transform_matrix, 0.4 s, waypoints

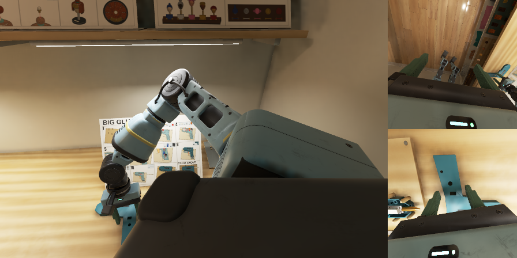R 438 -291 29, -12 15 -98, 81 59 -1, 59. L 456 252 381, 0 0 -100, 41 -91 0, 110. Base. Head -70 34. Camera 120 -83 601, 28 -78 -55, -94 -34 0
right matrix: -0.579 0.805 -0.124 0.438 0.791 0.593 0.154 -0.291 0.198 -0.009 -0.980 0.029; gripper: 0.059
left matrix: 0.912 0.410 0.001 0.456 0.410 -0.912 -0.005 0.252 -0.001 0.004 -1.000 0.381; gripper: 0.110
base: 0.000 0.000 0.000
head: -1.226 0.585

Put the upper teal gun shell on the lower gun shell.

right matrix: -0.580 0.806 -0.121 0.437 0.791 0.592 0.154 -0.291 0.196 -0.006 -0.981 0.015
left matrix: 0.912 0.409 0.001 0.456 0.409 -0.912 -0.005 0.252 -0.001 0.004 -1.000 0.381
